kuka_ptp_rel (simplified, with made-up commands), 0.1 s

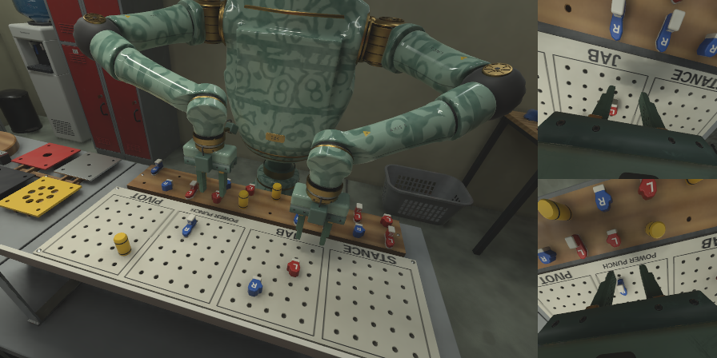R joints 91 30 -107 112 103 -86 111, 390 -98 921, 1 1 -100, 1 100 1, 42. L joints 91 35 -112 103 102 -79 93, 440 160 894, 1 0 -100, 1 100 0, 42. Torso joints 370. Base. Camera 862 136 1326, -80 -16 -58, -25 96 8

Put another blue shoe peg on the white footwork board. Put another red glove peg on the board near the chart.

R: PTP_REL {A1 -0.22, A2 -2.20, A3 -0.95, A4 2.62, A5 -1.34, A6 -0.03, A7 5.11}
L: PTP_REL {A1 0.31, A2 2.52, A3 -0.96, A4 4.81, A5 -1.96, A6 -0.15, A7 2.69}
